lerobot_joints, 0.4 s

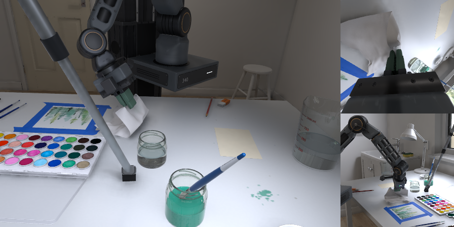R joints 77 39 105 39 54 -47, 247 -386 70, 46 28 -84, 72 44 54, 2. Torso joints 435. Camera 759 -800 358, -59 68 -43, 74 67 5
{"j1.pos": 77.1, "j2.pos": 38.8, "j3.pos": 105.3, "j4.pos": 38.9, "j5.pos": 54.4, "j6.pos": -46.8, "grip.pos": 2, "t1.pos": 434.7}

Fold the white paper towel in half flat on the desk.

{"j1.pos": 79.3, "j2.pos": 39.3, "j3.pos": 105.7, "j4.pos": 40.1, "j5.pos": 53.9, "j6.pos": -47.1, "grip.pos": 4, "t1.pos": 434.7}
